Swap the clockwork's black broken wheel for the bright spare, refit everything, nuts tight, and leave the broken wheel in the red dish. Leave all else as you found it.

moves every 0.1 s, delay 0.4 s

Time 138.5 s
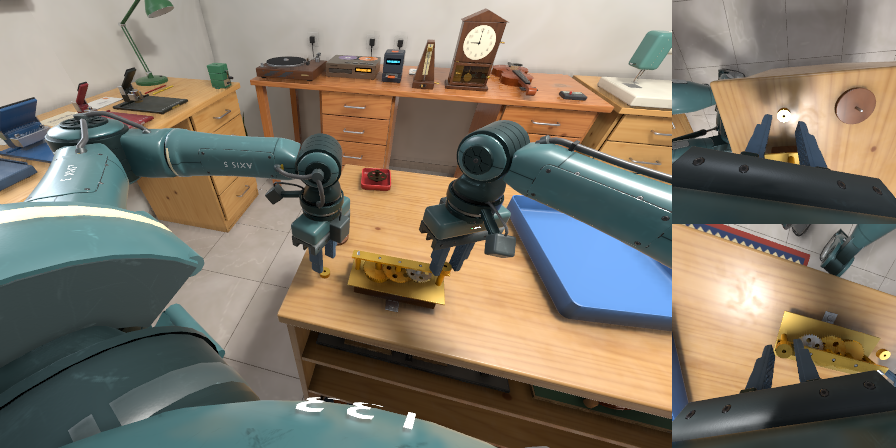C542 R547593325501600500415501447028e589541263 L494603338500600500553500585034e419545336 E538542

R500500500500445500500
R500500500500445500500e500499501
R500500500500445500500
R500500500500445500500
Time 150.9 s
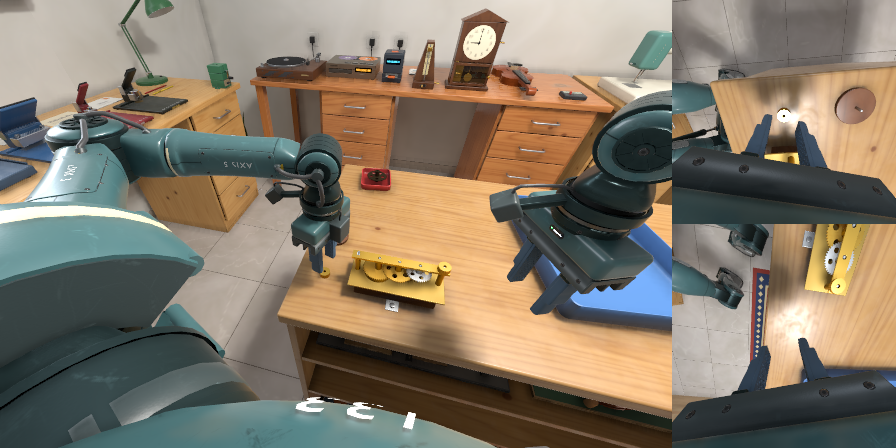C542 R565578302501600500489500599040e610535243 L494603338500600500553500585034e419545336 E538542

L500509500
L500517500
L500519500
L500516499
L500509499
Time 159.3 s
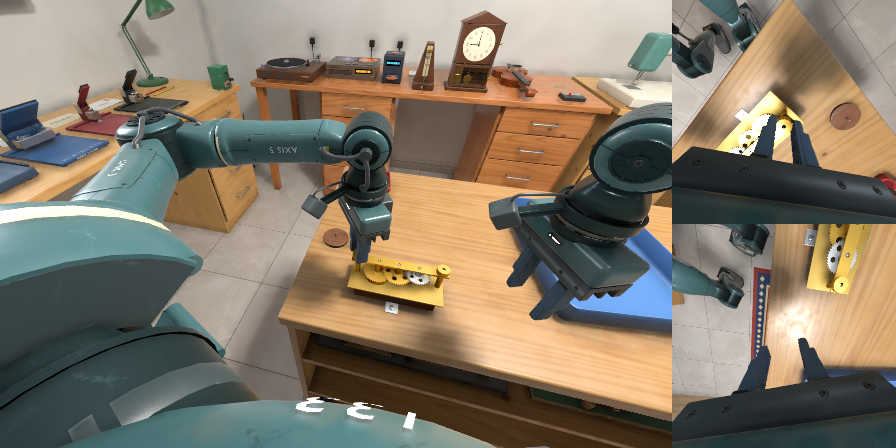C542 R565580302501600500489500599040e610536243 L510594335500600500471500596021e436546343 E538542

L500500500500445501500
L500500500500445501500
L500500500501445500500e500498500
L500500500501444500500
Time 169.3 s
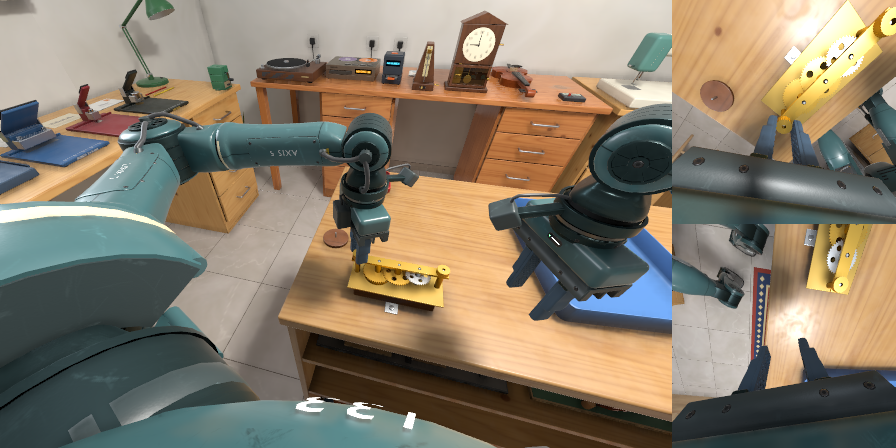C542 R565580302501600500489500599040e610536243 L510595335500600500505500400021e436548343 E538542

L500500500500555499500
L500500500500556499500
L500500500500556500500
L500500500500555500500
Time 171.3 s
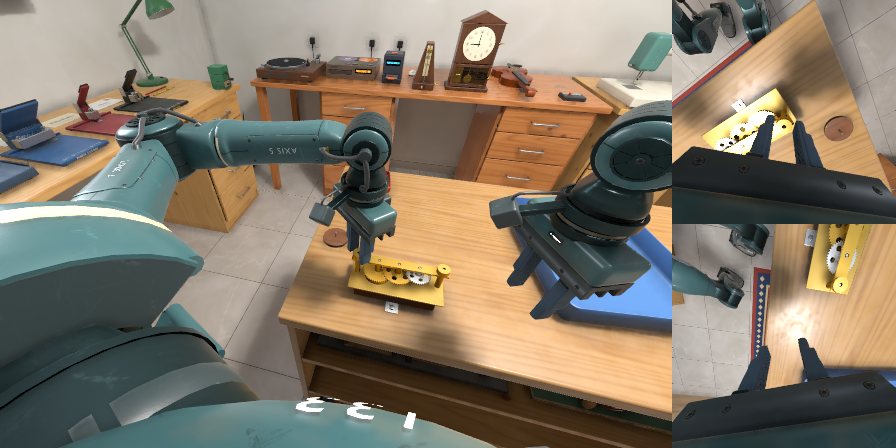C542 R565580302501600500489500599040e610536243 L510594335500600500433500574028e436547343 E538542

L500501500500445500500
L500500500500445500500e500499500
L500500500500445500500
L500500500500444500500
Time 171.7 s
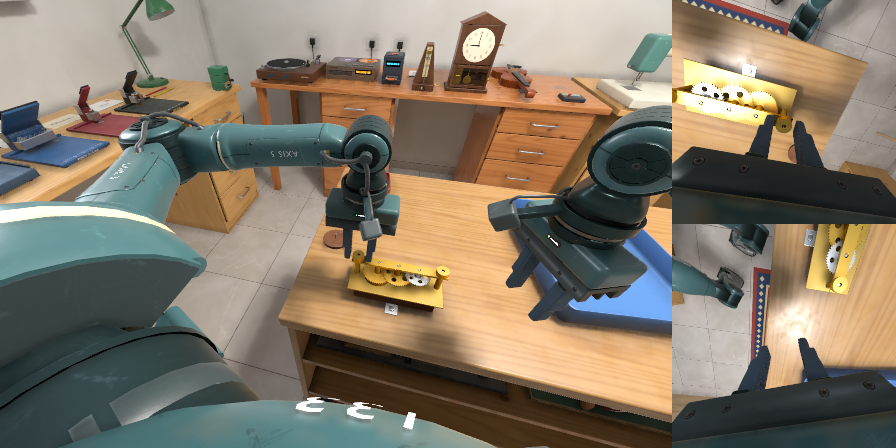C542 R565581302501600500489500599040e610536243 L510596335500600500401500490028e436548343 E538542

L500500500500444501500
L500500500500445501500
L500500500500445500500e500499500
L500500500501445500500
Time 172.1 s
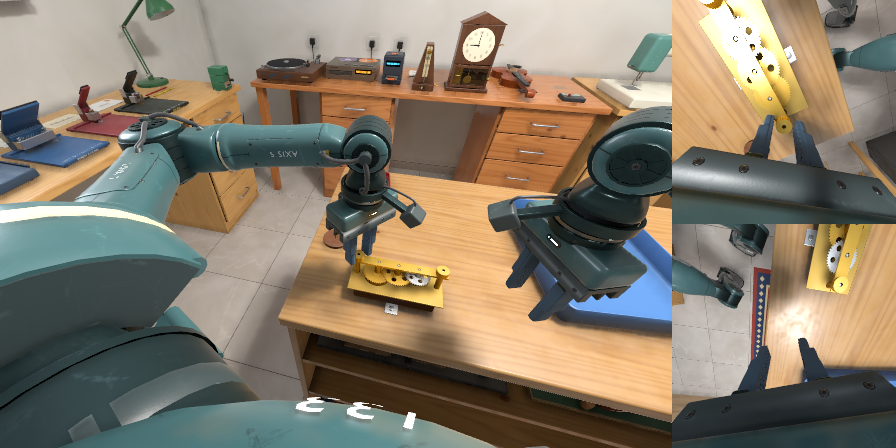C542 R565581302501600500489500599040e610536243 L510595335500600500441500419028e436548343 E538542

L500499500501445500500
L500500500500444500500
L500500500500444500500e500499500
L500500500500445501500
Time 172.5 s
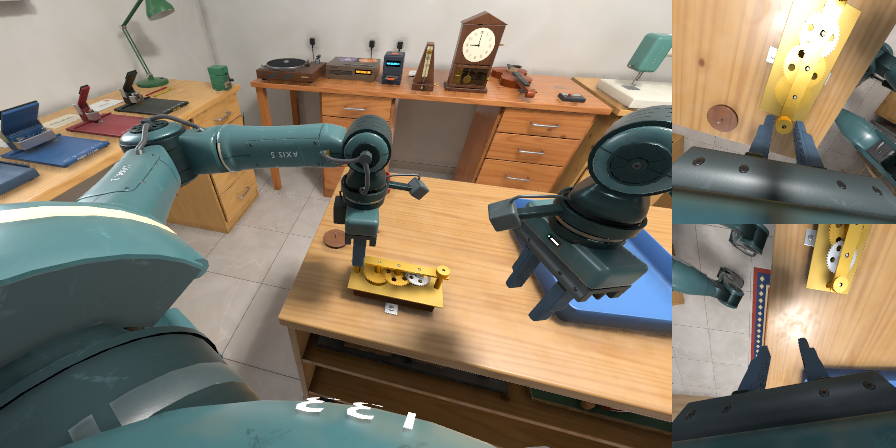C542 R565580302501600500489500599040e610536243 L510595335500600500510500400028e436548343 E538542

L500500500500445501500
L500500500500445500500
L500500500500444500500
L500500500500444500500e500498500
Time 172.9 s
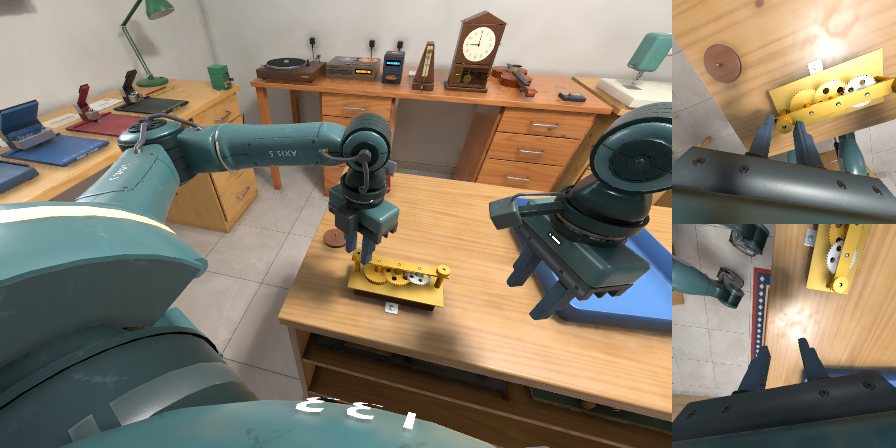C542 R565580302501600500489500599040e610536243 L510594335500600500586500449028e436548343 E538542

L500500500500445501500
L500500500500445501500
L501500500500448500484
L500500500500468500500
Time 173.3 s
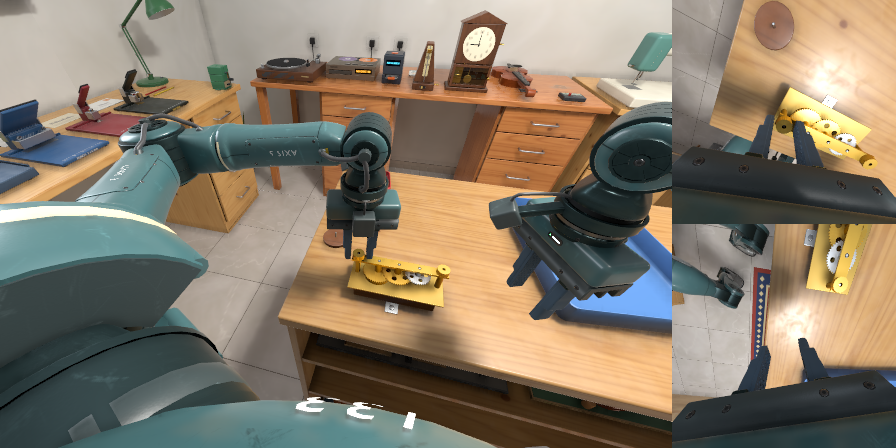C542 R565580302501600500489500599040e610536243 L510594335500600500598500520028e436548343 E538542

L500500500500493500500
L500500500500522500500
L500500500500545500500
L500500500500554500500
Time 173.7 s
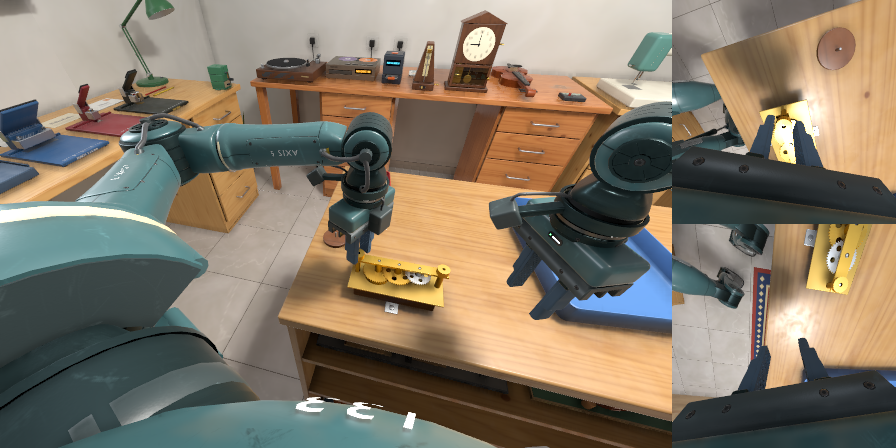C542 R565580302501600500489500599040e610536243 L510594335500600500555500584021e436549343 E538542

L500500500500555500500e499495501
L500500500500555499500
L500500500500555499500
L500500500500556500500
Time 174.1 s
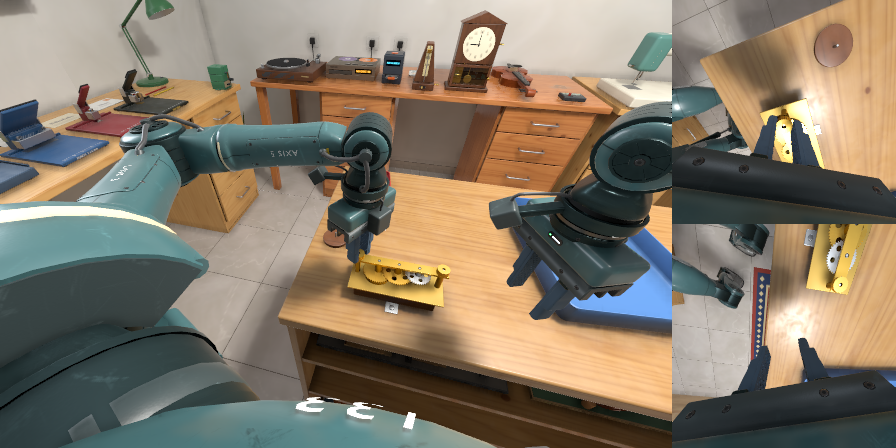C542 R565580302501600500489500599040e610536243 L510594335500600500585500553021e436549343 E538542

L500500500500556500500
L500500500500555500500
L500500500499555499500
L500500500499555499500e499498499
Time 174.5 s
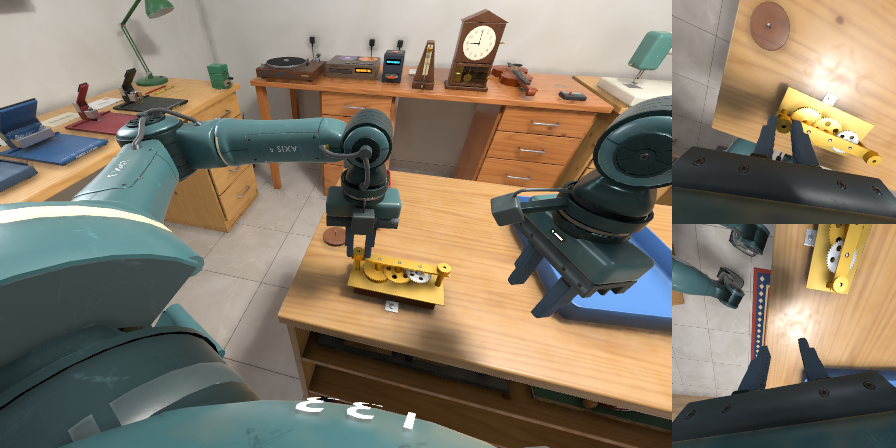C542 R565579302501600500489500599040e610535243 L510593335500600500593500463021e436547343 E538542

L500500500500555500500
L500500500500556500500
L500500500500556500500
L500500500499555499500
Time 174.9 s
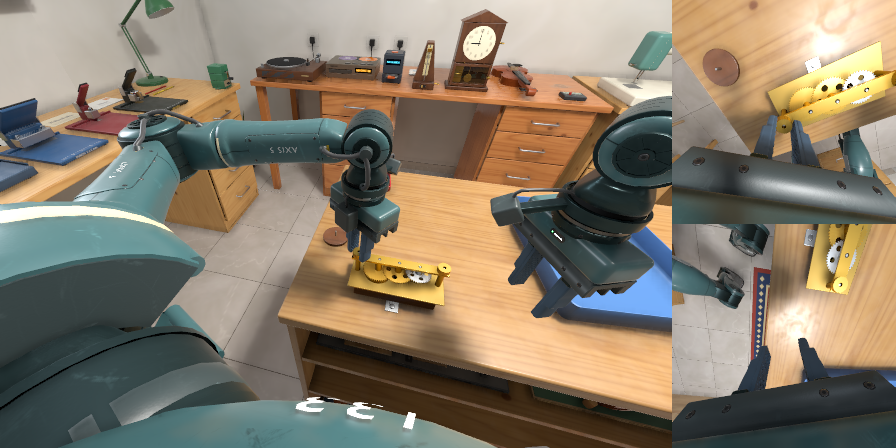C542 R565580302501600500489500599040e610536243 L510594335500600500535500406021e436548343 E538542

L500500500499555499500
L500500500500555500500e500495501
L500500500500555500500
L500500500500556500500
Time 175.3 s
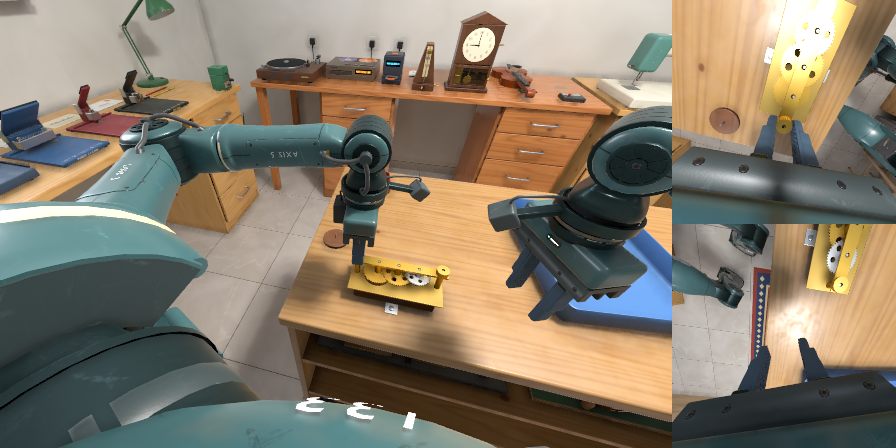C542 R565581302501600500489500599040e610536243 L510595335500600500463500407021e436548343 E538542

L500500500500556500500
L500500500500555500500
L500500500500555500500
L500500500499555499500
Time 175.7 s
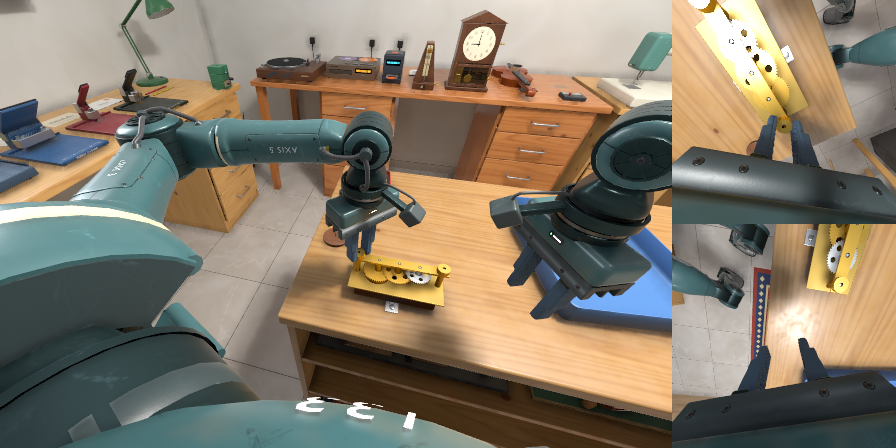C542 R565579302501600500489500599040e610535243 L510594335500600500403500475021e436546343 E538542

L500500500499555499500
L500500500500556500500e501498500
L500500500500552500500
L500500500500532500500
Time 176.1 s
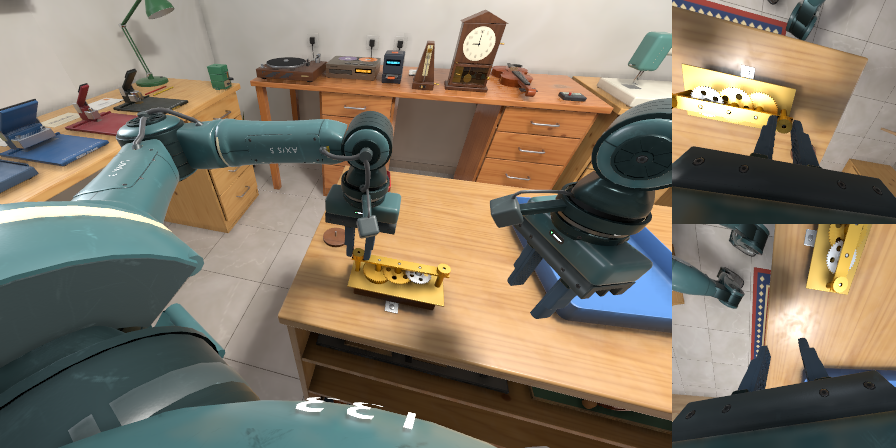C542 R565580302501600500489500599040e610535243 L510594335500600500411500545021e436547343 E538542

L500500500500511500500
L500500500500502500500
hold
L500500500500496500510
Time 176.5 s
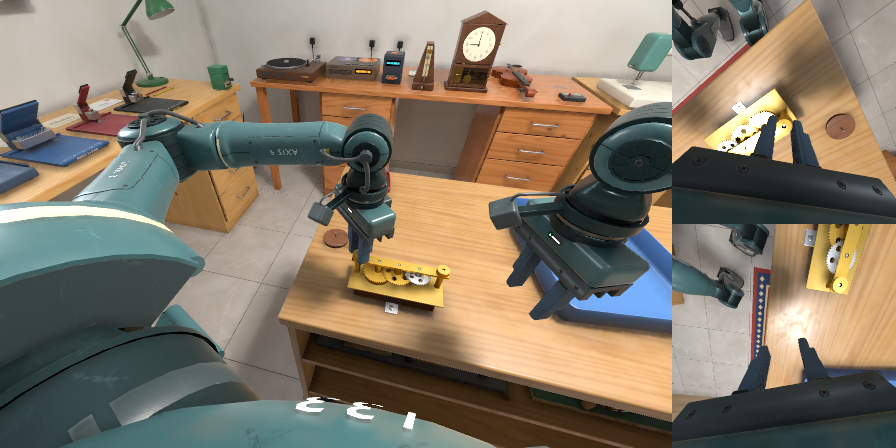C542 R565581302501600500489500599040e610536243 L510595335500600500470500595021e436547343 E538542

L500500500500477500507
L500500500500457500500
L500500500500448500500e499498500
L500500500500446500500
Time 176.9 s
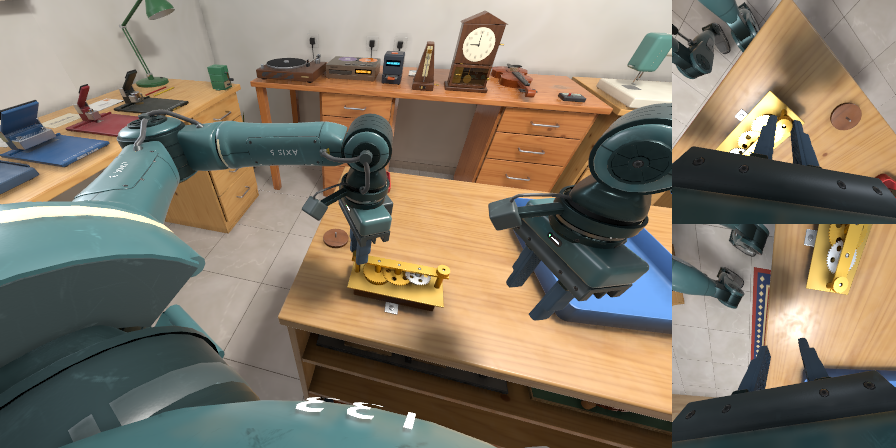C542 R565580302501600500489500599040e610536243 L510595335500600500471500596021e436547343 E538542

L500500500500446500500
L500500500500446501500
L500500500500446501500
L500500500500445500500
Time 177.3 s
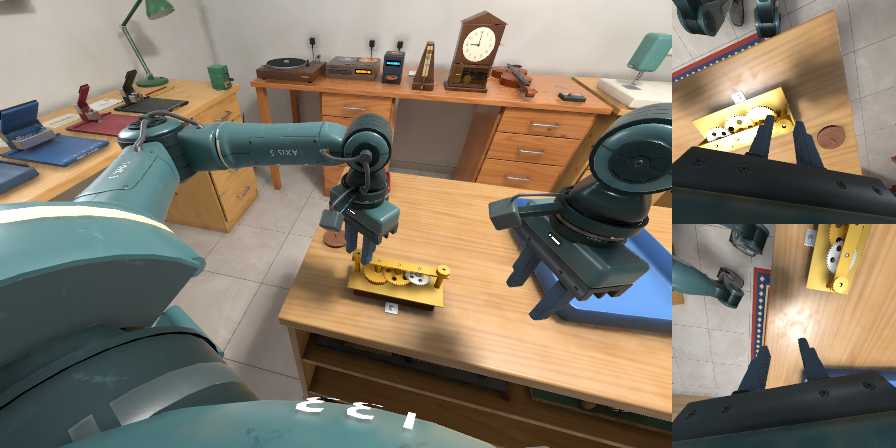C542 R565580302501600500489500599040e610536243 L510595335500600500414500552028e436547343 E538542

L500500500500445500500e499498500
L500500500500446500500
L500500500500446501500
L500500500500446501500
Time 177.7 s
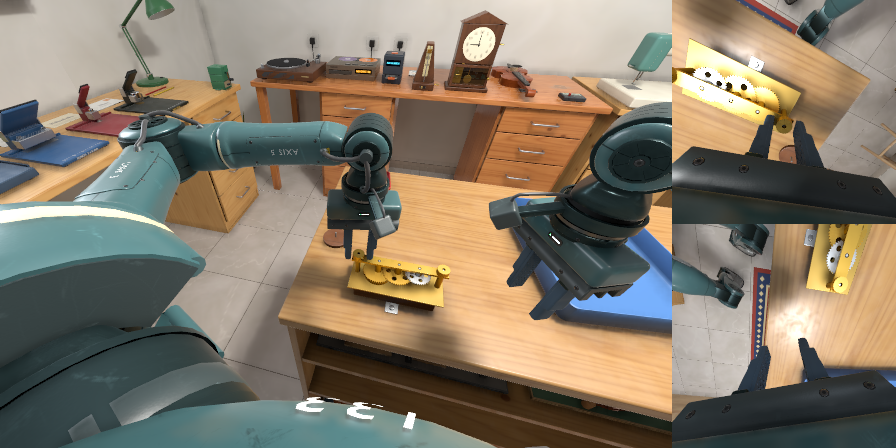C542 R565580302501600500489500599040e610536243 L510595335500600500404500472028e436548343 E538542

L500500500501446500500
L500500500501446500500
L500500500500446500500
L500500500500446500500e500498500
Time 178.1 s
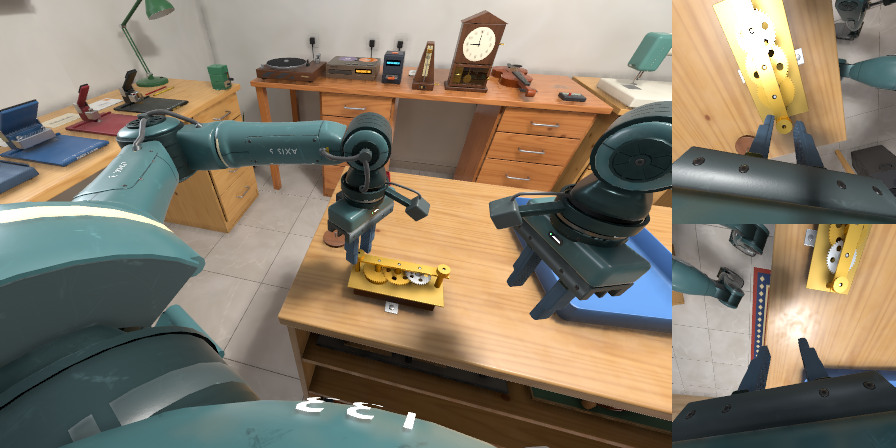C542 R565580302501600500489500599040e610536243 L510594335500600499454499411028e436547343 E538542

L500500500500446500500
L500500500500446500500
L500501500500445501500
L500500500500445501500
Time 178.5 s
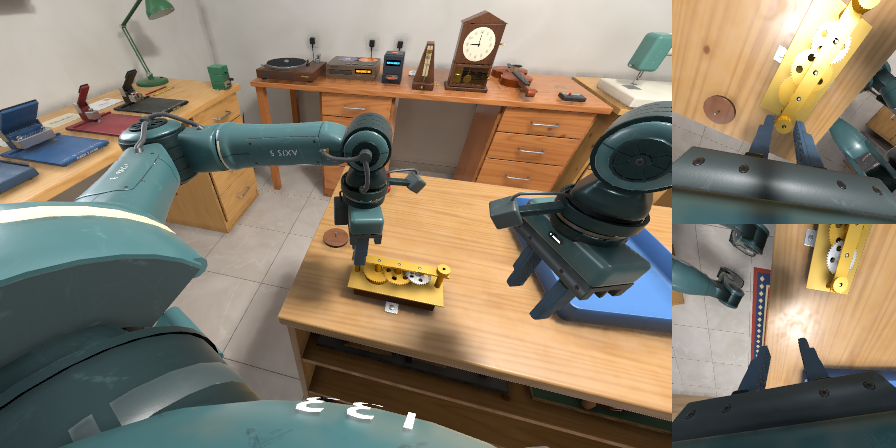C542 R565580302501600500489500599040e610536243 L510595335500600500533500406028e436548343 E538542

L500500500500446500500
L500500500500446500500e499498500
L500500500500446501500
L500500500500446501500
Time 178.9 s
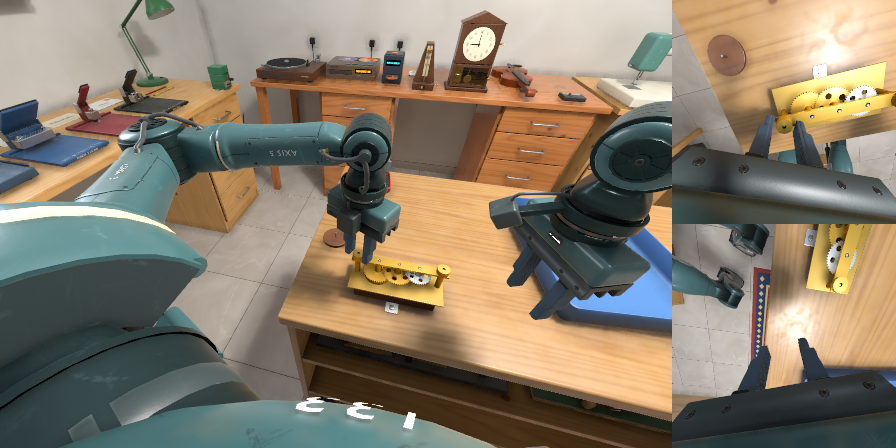C542 R565580302501600500489500599040e610536243 L510595335500600500587500451028e436548343 E538542

L500500500500446500500
L500500500500450500482
L500500500500469500500
L500500500500493500500
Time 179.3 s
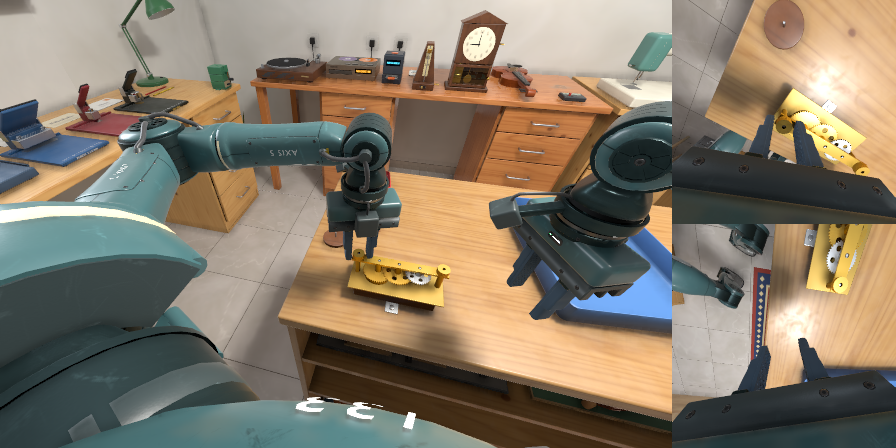C542 R565580302501600500489500599040e610536243 L510595335500600500592500540028e436548343 E538542

L500500500500521500500
L500500500500543500500e500497500
L500500500500552500500
L500500500500554500500
